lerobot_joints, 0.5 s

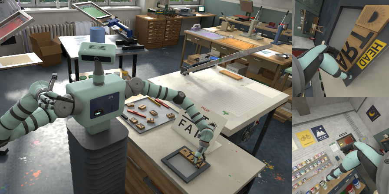R joints 30 82 30 132 66 -83 147, 396 -347 677, 88 48 3, 44 -82 35, 81, tips 13 -10 103, 18 89 104, 3 90 105. L joints 52 67 -78 58 -63 58 47, 498 450 31, 30 20 -93, -2 98 20, 68, tips 13 1 104, 18 -80 105, 4 -80 105. Torso joints 359. Base. Camera 1043 -560 1083, -65 58 -49, 63 77 9
{"right_j1.pos": 30.3, "right_j2.pos": 82.2, "right_j3.pos": 29.6, "right_j4.pos": 132.2, "right_j5.pos": 65.8, "right_j6.pos": -83.1, "right_j7.pos": 147.3, "right_grip.pos": 100, "right_thumb_x.pos": 12.6, "right_thumb_y.pos": -10.3, "right_thumb_z.pos": 103.3, "right_index_x.pos": 17.8, "right_index_y.pos": 89.0, "right_index_z.pos": 104.3, "right_middle_x.pos": 3.4, "right_middle_y.pos": 89.6, "right_middle_z.pos": 105.3, "left_j1.pos": 51.6, "left_j2.pos": 67.1, "left_j3.pos": -77.5, "left_j4.pos": 58.3, "left_j5.pos": -62.9, "left_j6.pos": 57.7, "left_j7.pos": 46.7, "left_grip.pos": 85, "left_thumb_x.pos": 12.6, "left_thumb_y.pos": 0.5, "left_thumb_z.pos": 104.3, "left_index_x.pos": 17.6, "left_index_y.pos": -80.4, "left_index_z.pos": 105.1, "left_middle_x.pos": 3.8, "left_middle_y.pos": -80.2, "left_middle_z.pos": 105.4, "t1.pos": 359.5, "forward.pos": 0.0, "left.pos": 0.0, "turn_left.pos": 0.0}

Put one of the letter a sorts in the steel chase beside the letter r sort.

{"right_j1.pos": 30.4, "right_j2.pos": 82.2, "right_j3.pos": 29.6, "right_j4.pos": 132.2, "right_j5.pos": 65.8, "right_j6.pos": -83.1, "right_j7.pos": 147.3, "right_grip.pos": 100, "right_thumb_x.pos": 12.6, "right_thumb_y.pos": -10.3, "right_thumb_z.pos": 103.3, "right_index_x.pos": 17.8, "right_index_y.pos": 89.0, "right_index_z.pos": 104.3, "right_middle_x.pos": 3.4, "right_middle_y.pos": 89.6, "right_middle_z.pos": 105.3, "left_j1.pos": 53.1, "left_j2.pos": 71.2, "left_j3.pos": -77.9, "left_j4.pos": 64.7, "left_j5.pos": -63.8, "left_j6.pos": 56.9, "left_j7.pos": 51.3, "left_grip.pos": 74, "left_thumb_x.pos": 12.6, "left_thumb_y.pos": -6.0, "left_thumb_z.pos": 104.3, "left_index_x.pos": 17.7, "left_index_y.pos": -77.7, "left_index_z.pos": 105.3, "left_middle_x.pos": 3.9, "left_middle_y.pos": -73.3, "left_middle_z.pos": 105.4, "t1.pos": 359.5, "forward.pos": 0.1, "left.pos": 0.1, "turn_left.pos": 0.0}
